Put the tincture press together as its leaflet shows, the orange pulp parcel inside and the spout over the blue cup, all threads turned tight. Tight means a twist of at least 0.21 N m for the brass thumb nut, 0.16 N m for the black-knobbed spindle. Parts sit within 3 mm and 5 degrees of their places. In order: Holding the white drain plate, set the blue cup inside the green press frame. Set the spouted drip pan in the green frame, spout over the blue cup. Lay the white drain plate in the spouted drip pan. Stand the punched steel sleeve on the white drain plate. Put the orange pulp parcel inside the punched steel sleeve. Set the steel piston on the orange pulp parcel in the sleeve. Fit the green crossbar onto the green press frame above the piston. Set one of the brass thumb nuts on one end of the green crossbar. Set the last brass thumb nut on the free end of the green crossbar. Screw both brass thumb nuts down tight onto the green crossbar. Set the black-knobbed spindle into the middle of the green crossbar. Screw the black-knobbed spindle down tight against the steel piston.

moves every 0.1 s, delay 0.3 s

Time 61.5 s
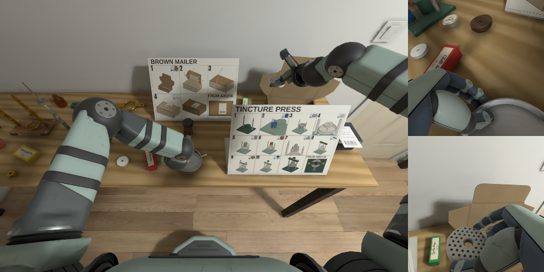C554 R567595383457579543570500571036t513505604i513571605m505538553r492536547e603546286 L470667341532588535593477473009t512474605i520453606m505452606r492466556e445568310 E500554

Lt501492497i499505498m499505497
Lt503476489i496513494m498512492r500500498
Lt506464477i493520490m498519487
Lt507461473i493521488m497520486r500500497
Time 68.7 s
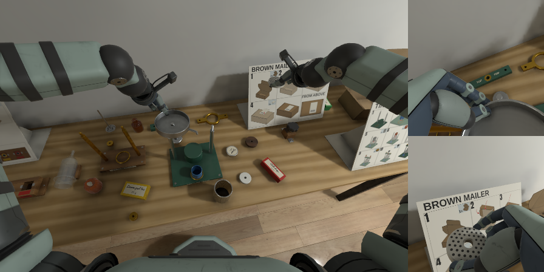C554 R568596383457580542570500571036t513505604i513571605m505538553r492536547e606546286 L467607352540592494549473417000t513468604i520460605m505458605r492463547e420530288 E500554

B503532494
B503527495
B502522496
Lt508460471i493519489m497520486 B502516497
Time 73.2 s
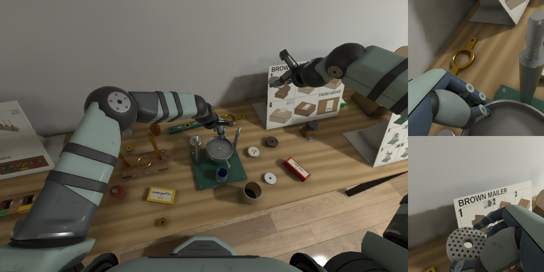C554 R567596383457579542570500571036t513505604i513571605m505538553r492536547e603546286 L519649356525591468476473407000t513468604i520460605m505458605r492463547e455560308 E500554

L497501499500510494500
L498502499500511493500
L498502499500509495500
L499501498499507497500
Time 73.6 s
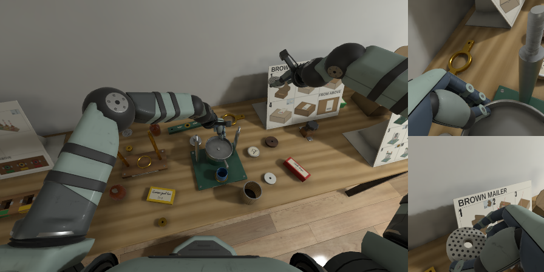C554 R567596383457579543570500571036t513505604i513571605m505538553r492536547e603546286 L519649356526590466469475409000t513468604i520460605m505458605r492463547e454561309 E500554

L499502498499504498500
L499504498
L499505499
L499506499
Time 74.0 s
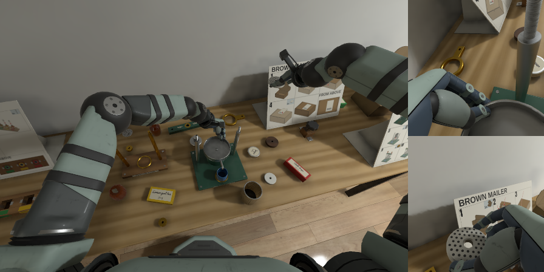C554 R567596383457579542570500571036t513505604i513571605m505538553r492536547e603546286 L519651356528588462456477413000t513468604i520460605m505458605r492463547e451564309 E500554

L499506499
L499505498
L499502498
hold
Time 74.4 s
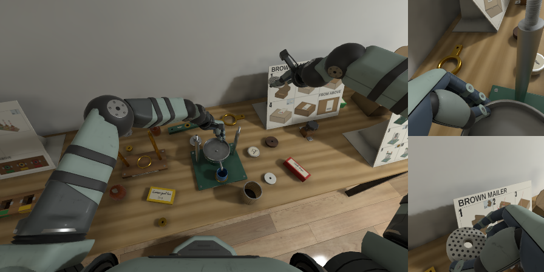C554 R567596383457579543570500571036t513505604i513571605m505538553r492536547e603546286 L519654356528588462455477414000t513468604i520460605m505458605r492463547e451566310 E500554

hold
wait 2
L498500498
hold
hold
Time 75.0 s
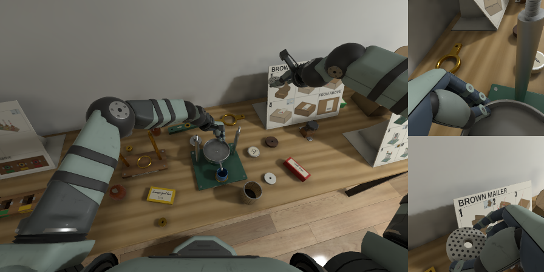C554 R567596383457579543570500571036t513505604i513571605m505538553r492536547e603546286 L519655356528588462455477414000t513468604i520460605m505458605r492463547e452568310 E500554

hold
R496502488 L499500499t504476489i496510496m499510494
R492505477 L499500499501500500500t500501500i500501500m500501500
R489508465 Li501500500m500499500
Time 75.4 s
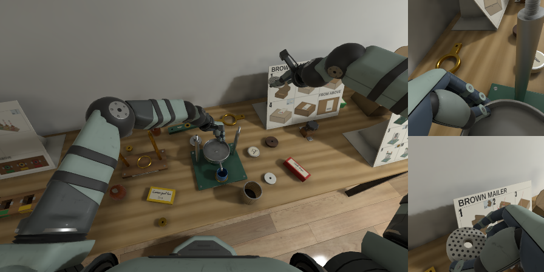C554 R567596383457579543570500571036t513505604i513571605m505538553r492536547e603546286 L519655356528588462455477414000t513468604i520460605m505458605r492463547e451568310 E500554

R487512457 L499500498500500500500i501500500
R485514454500499500500 Lt500499499i500498500m500499500
R483515454500498500500 L499499499i500498500m500499500
R480517456500497500500 L497491501t500503499i500493500m499494499
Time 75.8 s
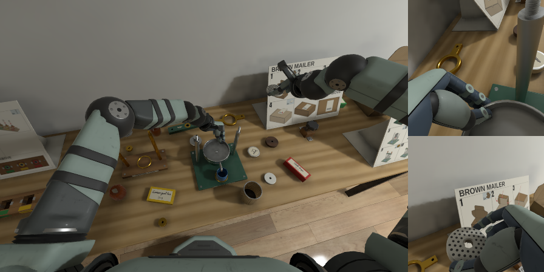C554 R564599372457579543570500571036t513505604i513571605m505538553r492536547e606547282 L519655356528588463455478413000t512471605i521459605m505458605r492463547e451567310 E500554

R477520458499496500500 L494483504t500507500i501485500m499489500r500501504
R474524462499494500500e498507507 L491479506t500511500i500482499m500488500
R471527466500493500500e495511513 L487480505t500502501i500494500m500497501r500501504
R469529471500491500500e491509516 L478486503t500501500i499498500m501498500r500501504
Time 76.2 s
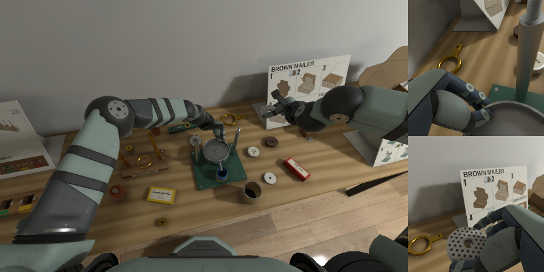C554 R557607353455579542568500573036t513505604i513571605m505538553r492536547e610548278 L518653357528588462455477414004t512472604i520457606m505454605r492463547e451567310 E500554

R467530474500490500500e488510519 L469494501t500502500i499499500m500497500r500501504
R466530475500490500500e486515522 L464498499t500507500i500493500m500492500
R466531476500490500500e485521523 L464499498499500500500t500510500i500490500m500490500r500501502
R466532480500490500500 L472499499t500511500i500489500m500489500
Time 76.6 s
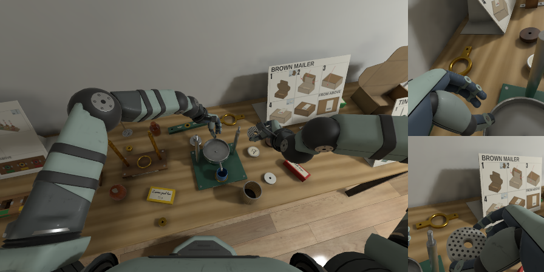C554 R544619340451579536559500581036t513505604i513571605m505538553r492536547e608551282 L511646359528588462455477413019t512478604i520446605m505447605r492465552e446562309 E500554

R467532486500490500500 L482499499t500511500i500489500m500489500
R468531501500492500500 L491499499t500512500i500489500m500488500
R470528516500495500500 Lt500512500i500489500m500488500
R474523527 Lt500512500i500489500m500488500
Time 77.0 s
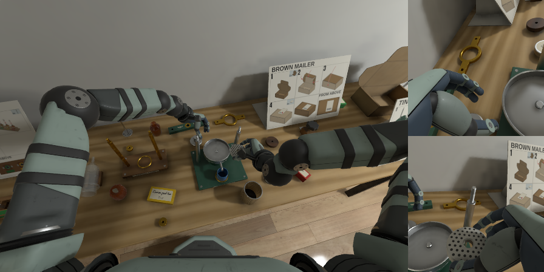C554 R530633330446579528546500589036t513505604i513571605m505538553r492536547e602559292 L499646359528588462455477414041t512488604i520435605m505435605r492466555e437559308 E500554

R478519531500499500500 Lt500512499i500491500m500489500
R484513525 Lt501509499i500489499m500489500
R490508516 L499499498i500492499m500492500
R495503508
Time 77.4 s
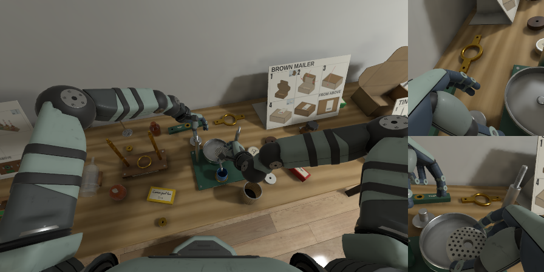C554 R518646338445580524541500591036t513505604i513571605m505538553r492536547e593569299 L497646359528588462455476414070t512503605i520421605m505420606r492466555e435559308 E500554

Lt500501500
hold
hold
hold
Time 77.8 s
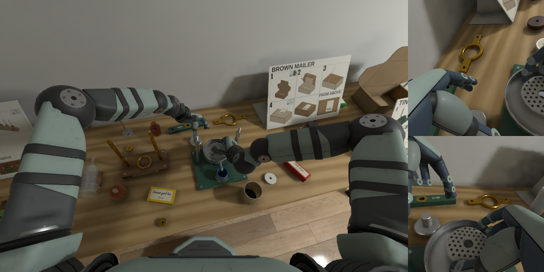C554 R514649345445580524540500592036t513505604i513571605m505538553r492536547e588572303 L497646359528588462455476414081t513510603i520411604m505411606r492466555e435559308 E500554

hold
R500504498
R500508497500500501500
R500509497
R500507498
hold
